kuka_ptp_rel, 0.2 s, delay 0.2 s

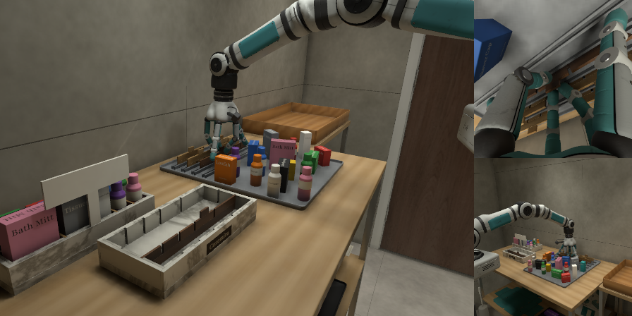R joints 17 70 48 0 62 -7, 752 -209 47, 0 0 -100, 99 -17 0, 16, tips 0 -16 146, 97 -32 142, 9 13 147, -9 13 146, -97 -32 142. Torso joints 721. Base. Camera 377 707 354, 32 -89 -32, -94 -35 5

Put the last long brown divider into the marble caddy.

GRIP(4.1)
SET_thumb({thumb_x 0.0, thumb_y 1.5, thumb_z 0.1})
SET_middle({middle_x -0.7, middle_y -1.0, middle_z 0.2})
SET_ring({ring_x 1.6, ring_y -0.9, ring_z 0.2})
